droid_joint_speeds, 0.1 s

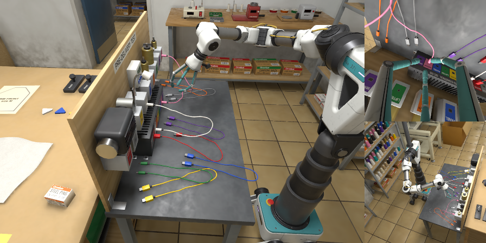R joints 54 65 -45 103 -123 78 129, 627 -370 138, 50 -9 -86, 15 99 -1, 35, tips 0 -24 200, 21 12 200, -20 12 200. Torso joints 351. Base. Camera 561 629 740, 3 -77 -64, -100 -4 1

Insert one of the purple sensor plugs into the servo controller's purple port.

[-0.02, -0.47, -0.19, 0.14, -0.58, 0.22, 0.71, 0.80, 0.000, 0.000, 0.000, 0.000, 0.000, 0.000, 0.000, 0.000, 0.000, 0.001, 0.000, 0.000, 0.00]
